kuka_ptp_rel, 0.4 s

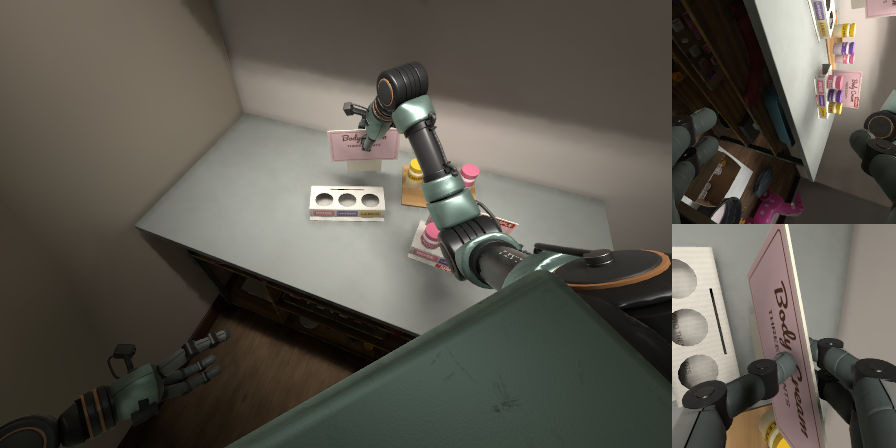R joints 30 24 97 22 -95 34, 637 -376 989, 52 -4 -86, 72 -52 46, 0, tips 0 0 141, 12 14 147, -12 14 147. L joints -28 33 132 83 -66 111, 314 107 919, 18 -87 -47, 4 -47 88, 100, tips 0 59 145, 12 -58 147, -12 -58 147. Torso joints 712. Base. Camera 118 -33 1464, 52 -26 -81, -45 -89 0

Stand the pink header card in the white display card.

R: PTP_REL {A1 -2.66, A2 -8.57, A3 3.51, A4 -8.80, A5 -1.18, A6 -1.10}
R: GRIP(0.4)
L: PTP_REL {A1 0.03, A2 -0.20, A3 0.06, A4 -0.20, A5 -0.16, A6 0.08}
L: GRIP(99.7)
